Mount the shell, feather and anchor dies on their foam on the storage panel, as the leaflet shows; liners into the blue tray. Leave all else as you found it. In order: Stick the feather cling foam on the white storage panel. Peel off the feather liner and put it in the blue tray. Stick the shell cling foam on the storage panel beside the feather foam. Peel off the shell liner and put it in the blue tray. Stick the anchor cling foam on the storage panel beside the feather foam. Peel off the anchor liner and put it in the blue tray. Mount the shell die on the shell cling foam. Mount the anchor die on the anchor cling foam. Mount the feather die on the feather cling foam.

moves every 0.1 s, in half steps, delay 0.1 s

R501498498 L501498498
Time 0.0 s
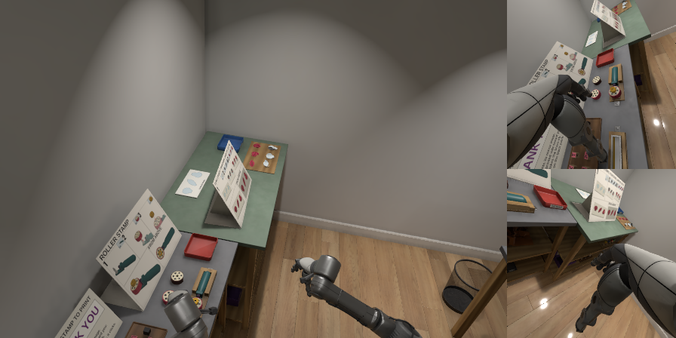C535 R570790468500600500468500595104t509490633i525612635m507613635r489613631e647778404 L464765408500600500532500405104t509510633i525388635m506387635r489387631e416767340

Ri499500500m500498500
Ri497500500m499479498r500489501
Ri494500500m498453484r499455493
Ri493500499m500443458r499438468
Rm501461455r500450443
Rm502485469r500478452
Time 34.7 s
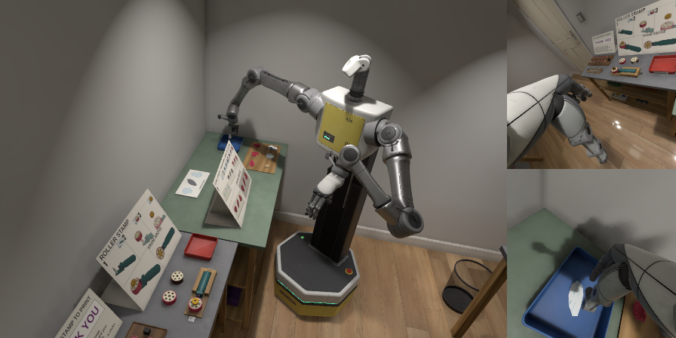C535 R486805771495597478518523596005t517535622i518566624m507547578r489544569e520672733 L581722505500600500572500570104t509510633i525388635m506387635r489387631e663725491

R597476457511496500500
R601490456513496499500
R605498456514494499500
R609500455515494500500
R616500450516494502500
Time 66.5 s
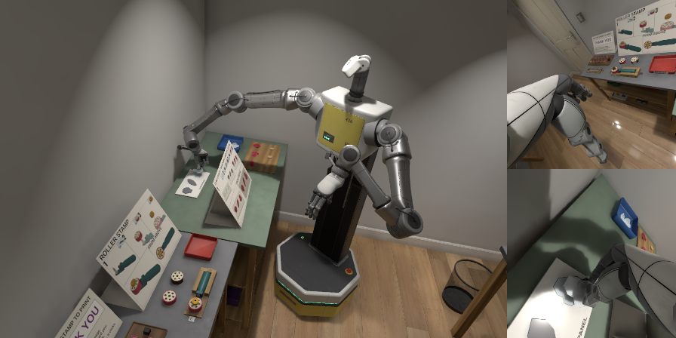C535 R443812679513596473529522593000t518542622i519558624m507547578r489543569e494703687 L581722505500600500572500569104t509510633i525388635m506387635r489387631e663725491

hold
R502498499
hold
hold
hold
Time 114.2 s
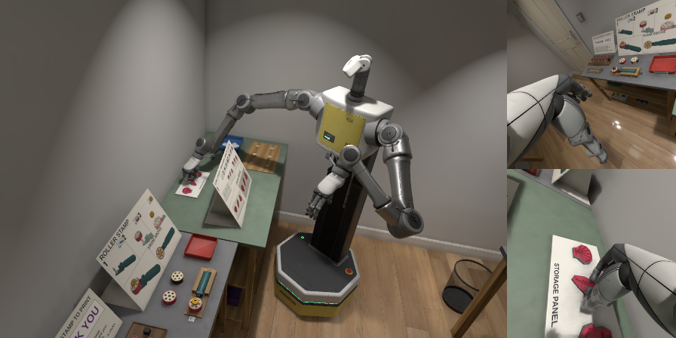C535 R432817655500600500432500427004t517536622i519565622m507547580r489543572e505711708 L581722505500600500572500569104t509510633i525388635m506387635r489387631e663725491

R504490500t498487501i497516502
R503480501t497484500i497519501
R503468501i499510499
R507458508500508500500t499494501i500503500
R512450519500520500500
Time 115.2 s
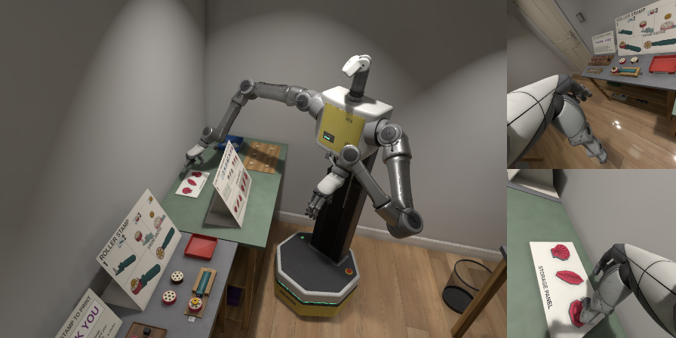C535 R436800673500600500407500463032t514518624i516584625m507547580r489543572e513691726 L581722505500600500572500569104t509510633i525388635m506387635r489387631e663725491

R528486629500578500500
R535480620500576500500e518450523
R542472610502572499500
R547464596502566499500
R550460583502560499500
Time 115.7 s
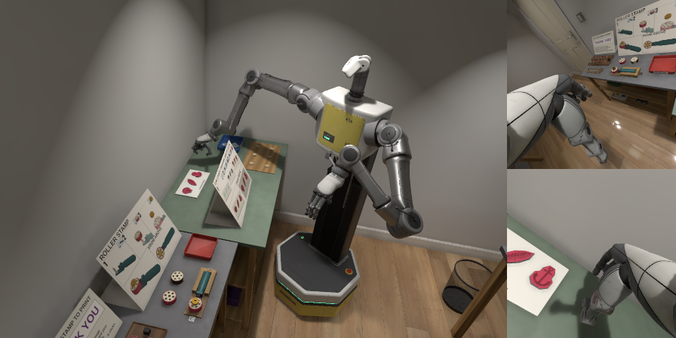C535 R445795703500600499404500528032t514518624i516584625m507547580r489543572e518677732 L581722505500600500572500570104t509510633i525388635m506387635r489387631e663725491

R554456576502558499500
R558452570502556499500
R560448564502554499500
R561446562501552497500
R562446559501552497500
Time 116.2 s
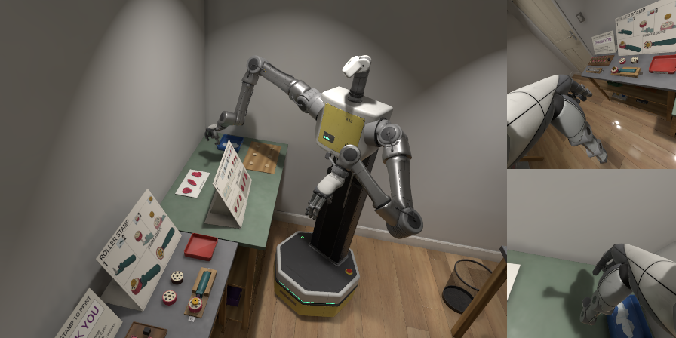C535 R458783721499600499429500571032t514518624i516584625m507547580r489543572e519656728 L581722505500600500572500569104t509510633i525388635m506387635r489387631e663725491

R563446561501552497500
R563446561502552499500
R560448558502550499500
R549458547499542498500
R535470534499530498500
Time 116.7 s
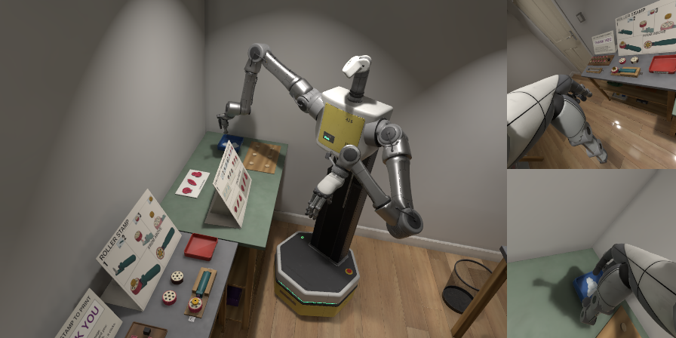C535 R474770735499600500467500594032t514518624i516584625m507547580r489543572e520639720 L581722505500600500572500570104t509510633i525388635m506387635r489387631e663725491

R521484520499516498500
hold
hold
R503496501502500499500
R503496501
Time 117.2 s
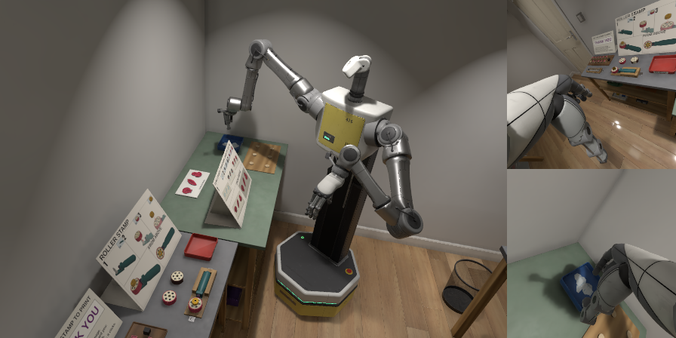C535 R477767739500600499477501597032t514518624i516584625m507547580r489543572e521636718 L581722505500600500572500569104t509510633i525388635m506387635r489387631e662725491

hold
hold
hold
hold
hold
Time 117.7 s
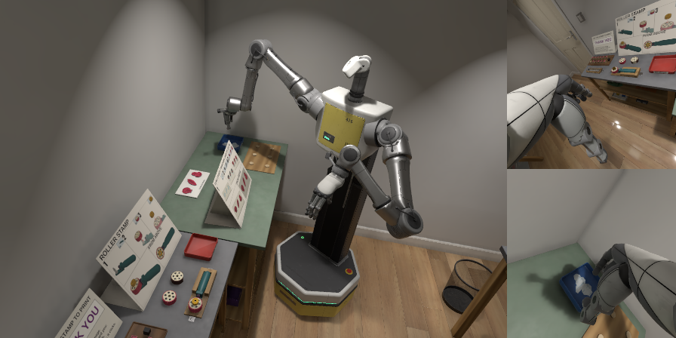C535 R477767739500600500477500597032t514518624i516584625m507547580r489543572e521636718 L581722505500600500572500570104t509510633i525388635m506387635r489387631e663725491

hold
hold
hold
hold
hold
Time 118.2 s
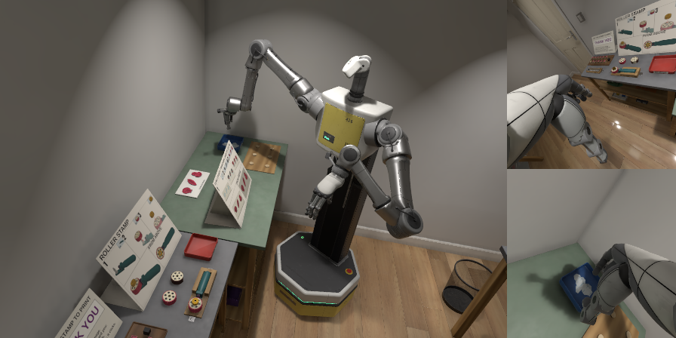C535 R477767739500600500477500597032t514518624i516584625m507547580r489543572e521637718 L581722505500600500572500569104t509510633i525388635m506387635r489387631e663725491

done
